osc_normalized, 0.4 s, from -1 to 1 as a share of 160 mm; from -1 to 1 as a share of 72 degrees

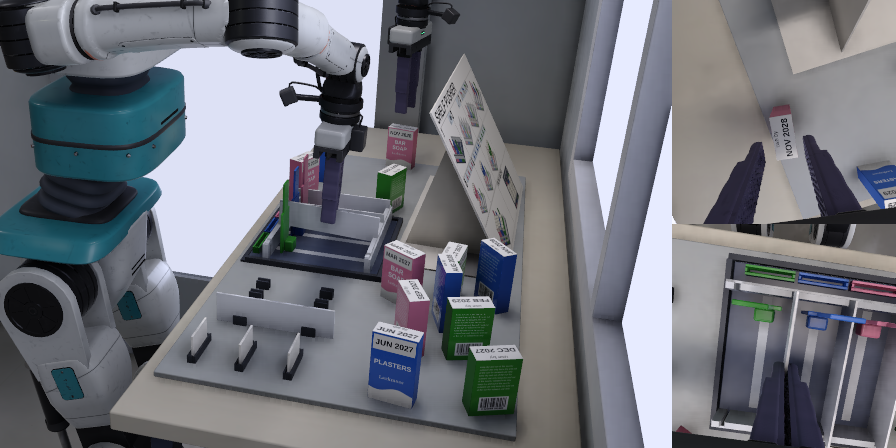R 408 -1 75, -5 0 -100, 7 100 -1, 2. L 495 436 147, 1 0 -100, -26 -97 0, 42. Base. Camera 584 -1228 632, -12 90 -42, 99 15 5

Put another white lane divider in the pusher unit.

[-0.020, 0.000, -0.086, 0.006, -0.032, 0.001, 1.00, 0.000, 0.000, 0.000, 0.000, 0.000, 0.000, 0.34, 0.000, 0.000, 0.000]
